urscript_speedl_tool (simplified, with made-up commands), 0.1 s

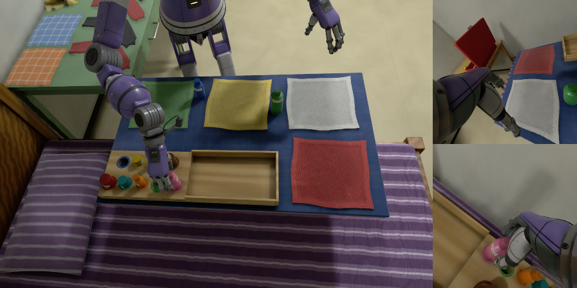R -276 887 417, 0 100 0, 0 0 -100, 57, tips 15 10 124, 24 83 126, 6 83 125, -10 40 66. L 249 749 822, 0 100 0, -57 0 82, 96, tips 15 12 123, 21 -106 124, 4 -106 125, -13 -107 122. Base. Camera 992, -12 85 51, 99 13 0

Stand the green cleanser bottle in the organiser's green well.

right: speedl(in_tool([0.006, -0.003, -0.150, 0.00, 0.00, 0.00]), a=5)
right: rq_move(102)
right: set_thumb([0.000, 0.000, 0.000])
right: set_index([0.000, 0.000, 0.000])
right: set_middle([0.000, 0.000, 0.000])
right: set_ring([0.000, 0.000, 0.000])
left: speedl(in_tool([0.000, 0.000, 0.000, 0.00, 0.00, 0.00]), a=5)
left: rq_move(0)
left: set_thumb([0.000, 0.000, 0.000])
left: set_index([0.000, 0.000, 0.000])
left: set_middle([0.000, 0.000, 0.000])
left: set_ring([0.000, 0.000, 0.000])
set_base([0.000, 0.000, 0.00])
